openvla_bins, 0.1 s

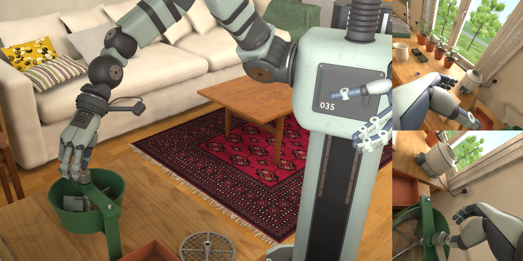R -230 78 825, -21 90 38, -23 33 -91, 33, tips 12 16 105, 20 62 105, 5 63 105, -8 34 55. L 232 -23 647, -92 34 18, -11 -69 71, 81, tips 13 10 103, 18 -89 104, 3 -89 105, -11 -90 102. Base. Camera 668, 0 -88 -47

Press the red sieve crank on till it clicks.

128 129 129 128 128 128 107 128 128 128 128 128 128 128 128 128 128 128 128 128 128 128 128 128 128 255 128 128 128 128 128 128 128 128 128 128 128 128 128 128 128
